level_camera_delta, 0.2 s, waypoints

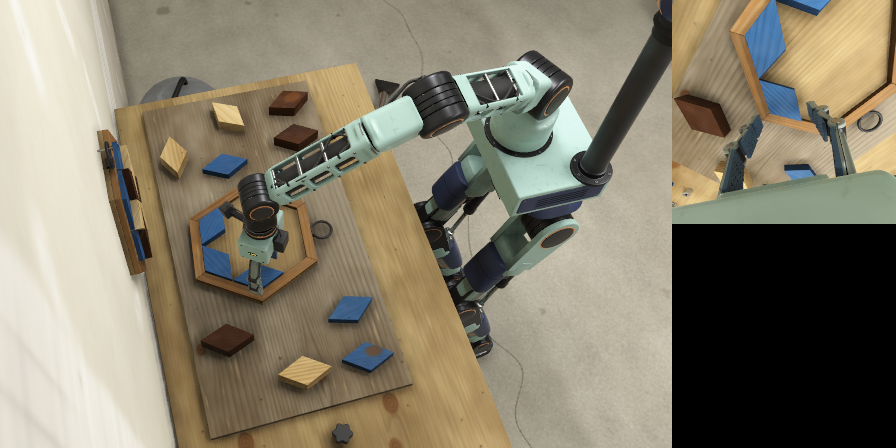R -86 1429 737, 0 100 0, 31 0 95, 79. Base. Camera 1509, 4 86 51, 100 -5 0

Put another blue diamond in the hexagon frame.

R584487472500484500500 B500500500
